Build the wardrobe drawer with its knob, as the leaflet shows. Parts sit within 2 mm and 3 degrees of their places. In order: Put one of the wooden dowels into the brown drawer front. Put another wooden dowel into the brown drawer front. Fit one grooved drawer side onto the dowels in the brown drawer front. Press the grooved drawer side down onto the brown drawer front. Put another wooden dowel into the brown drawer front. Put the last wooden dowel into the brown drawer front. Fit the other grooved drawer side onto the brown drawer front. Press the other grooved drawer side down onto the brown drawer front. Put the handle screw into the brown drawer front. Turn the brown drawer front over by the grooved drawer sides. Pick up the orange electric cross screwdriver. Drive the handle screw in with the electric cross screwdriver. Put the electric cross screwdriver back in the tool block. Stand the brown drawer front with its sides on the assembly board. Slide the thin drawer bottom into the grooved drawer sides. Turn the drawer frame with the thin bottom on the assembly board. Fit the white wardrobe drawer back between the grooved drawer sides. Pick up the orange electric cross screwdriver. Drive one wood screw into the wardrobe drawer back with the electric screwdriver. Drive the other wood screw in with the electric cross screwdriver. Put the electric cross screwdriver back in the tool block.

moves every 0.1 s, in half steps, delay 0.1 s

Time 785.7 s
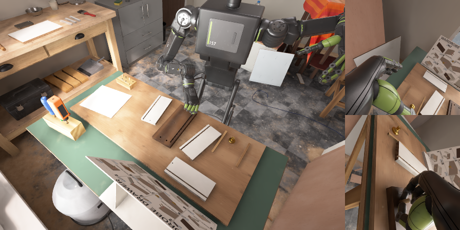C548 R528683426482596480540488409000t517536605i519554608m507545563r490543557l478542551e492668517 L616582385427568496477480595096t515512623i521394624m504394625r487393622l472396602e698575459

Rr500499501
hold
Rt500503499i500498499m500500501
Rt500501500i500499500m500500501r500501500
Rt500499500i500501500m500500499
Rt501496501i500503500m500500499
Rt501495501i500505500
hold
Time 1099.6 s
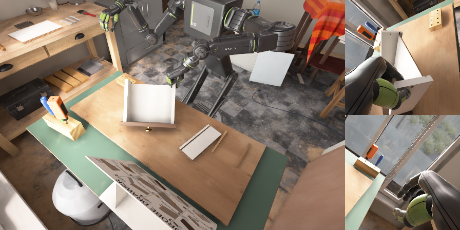C548 R412621534473587458452450428022t515528624i521565625m504566625r487565622l472568610e468656584 L507643432500600494600499495001t515464623i516441625m506455563r490457556l478458551e605578425

L504524538478500500500
L504526540476500500500
L504528538476500502500
R502498500 L504528536476500502500
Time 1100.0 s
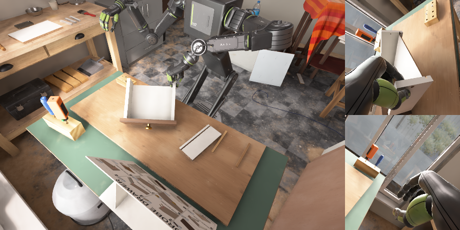C548 R412621534473587458452450428022t515528624i521565625m504566625r487565622l472568610e468656584 L507648438500598480600499495001t515464623i516441625m506455563r490457556l478458551e601577425

L504528534476500502500
L504530534476500502500
L504530532476500502500
L504532530478500502500
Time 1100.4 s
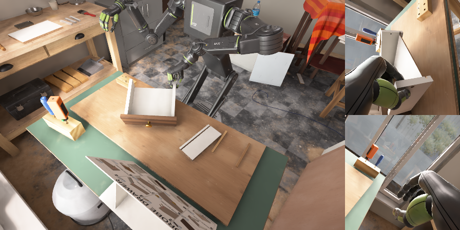C548 R412621534473587458452450428022t515528624i521565625m504566625r487565622l472568610e468656584 L508655445499593462600500495001t515464623i516441625m506455563r490457556l478458551e593581424

L504532528478500502500e444520499
L504530524480500500500
L504526522482500500500
L504524518482500500500
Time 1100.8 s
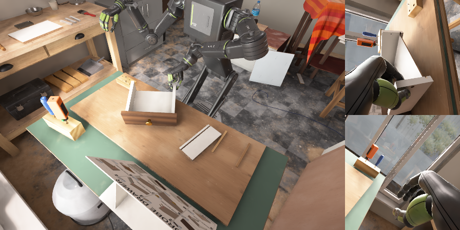C548 R412621534473587458452450428022t515528624i521565625m504566625r487565622l472568610e468656584 L508663451497584446600500495001t515464623i516441625m506455563r490457556l478458551e578588424

L504524516484500500500
L504522514486500502500
L504520512486500502500
L502518512488500500500
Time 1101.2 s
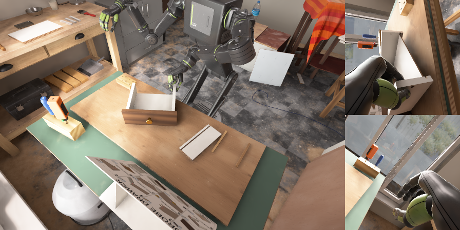C548 R412621534473587458452450428022t515528624i521565625m504566625r487565622l472568610e468656584 L508668453497578438600500495001t515463623i516441625m506455563r490457556l478458551e572593425

L502516510490500500500e478530508
L504510508492500500500e490528504
L504504506e498520502
L504502504498500500500e498512502
